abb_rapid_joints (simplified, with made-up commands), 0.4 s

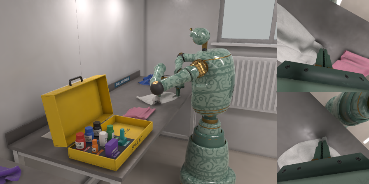R joints 96 30 -112 135 -135 89 27, 305 -102 14, 0 1 -100, -81 59 1, 3. L joints 70 46 -64 131 127 -135 -41, 374 179 88, 0 1 -100, -18 98 0, 2. Torso joints 290. Base. Camera -252 1864 667, 41 -86 -30, -90 -43 -1
T_ROB_R: MoveAbsJ [96.3,30.5,-111.8,134.7,-135.1,89.2,27.2], v10, fine, tool0;
T_ROB_R: g_MoveTo 2.7;
T_ROB_L: MoveAbsJ [70.2,45.5,-64.2,130.6,127.1,-134.7,-40.6], v10, fine, tool0;
T_ROB_L: g_MoveTo 2.1;
Set_torso [289.7];
Set_base [0.0,0.0,0.0];

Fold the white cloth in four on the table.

T_ROB_R: MoveAbsJ [96.9,30.6,-111.7,134.3,-134.2,89.3,26.2], v10, fine, tool0;
T_ROB_R: g_MoveTo 1.0;
T_ROB_L: MoveAbsJ [70.9,45.6,-64.3,130.5,127.9,-134.8,-40.5], v10, fine, tool0;
T_ROB_L: g_MoveTo 0.7;
Set_base [0.0,-0.1,0.0];
